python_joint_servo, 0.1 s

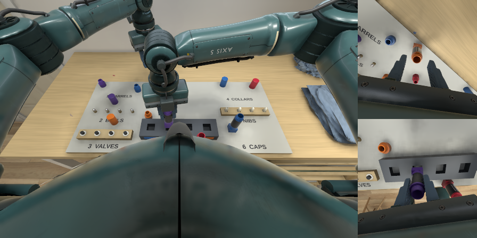R joints 94 10 -96 106 -88 84 -94, 346 35 121, 0 0 -100, 17 -99 0, 27. L joints 88 15 -86 55 86 -92 68, 599 113 135, 1 0 -100, 47 -88 0, 46. Torso joints 367. Base. Head 0 57. Camera 99 0 481, 54 0 -84, 0 -100 0
right.servo_j([1.634, 0.176, -1.670, 1.855, -1.532, 1.468, -1.640])
right.gripper.move(0.027)
left.servo_j([1.537, 0.263, -1.494, 0.959, 1.503, -1.602, 1.186])
left.gripper.move(0.046)
torso.move(0.367)
base.move(0.000, 0.000, 0.000)
head.move(0.002, 0.999)

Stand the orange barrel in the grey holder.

right.servo_j([1.619, 0.177, -1.685, 1.857, -1.550, 1.457, -1.639])
right.gripper.move(0.000)
left.servo_j([1.516, 0.266, -1.498, 0.973, 1.492, -1.583, 1.196])
